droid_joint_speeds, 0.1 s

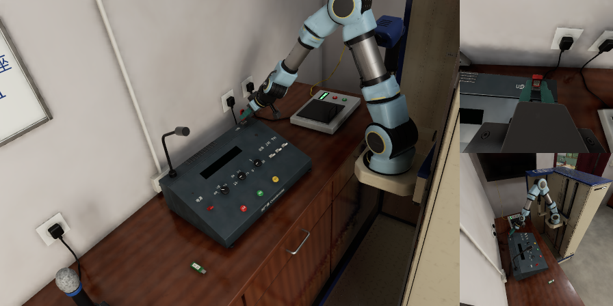R joints 114 22 30 127 -134 19 133, 163 -704 200, -5 -72 -69, -100 7 0, 18. Torso joints 658. Camera 1097 134 954, -56 -58 -60, -63 76 -15

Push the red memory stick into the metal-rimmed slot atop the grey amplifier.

[0.02, 0.02, 0.02, 0.01, -0.03, 0.03, 0.03, 1.00, 0.000]
